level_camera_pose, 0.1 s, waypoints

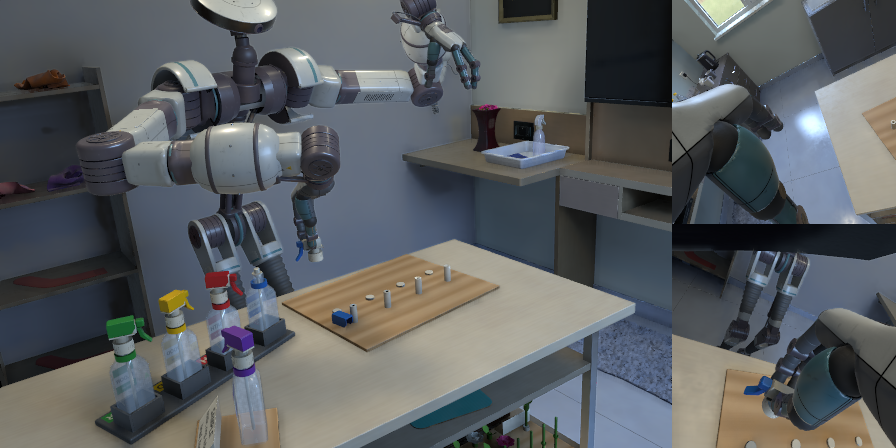R -103 466 1337, 0 100 1, -24 -1 97, 10, tips 21 43 153, 33 73 155, 8 74 154. L 300 190 1769, 0 100 0, -68 0 73, 119, tips 21 14 152, 30 -130 154, 6 -130 154. Base. Camera 656, -3 31 95, 100 9 0
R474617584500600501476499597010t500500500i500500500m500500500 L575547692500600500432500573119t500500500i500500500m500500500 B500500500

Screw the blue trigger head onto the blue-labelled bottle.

R464610574501600501488499599000t504532487i497482493m499485493
